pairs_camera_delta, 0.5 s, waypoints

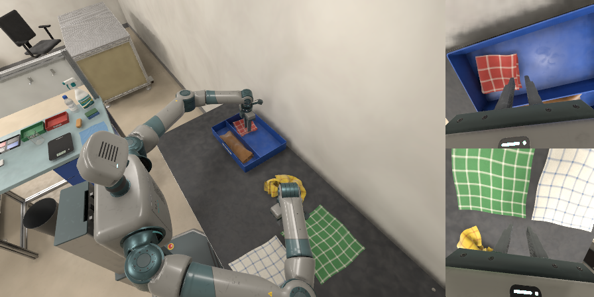R 278 324 1041, 13 63 76, -85 46 -23, 38. L 163 -135 1495, 11 60 79, 40 70 -59, 28. Base. Camera 1150, -13 -63 -77

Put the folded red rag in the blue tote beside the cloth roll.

R: position x=+0 y=+0 z=+0 | L: position x=+1 y=+21 z=+45 rotation rx=+2.0 ry=-0.8 rz=+0.3 grip=+1 | base forward=+0 left=+0 turn_left=+0.0
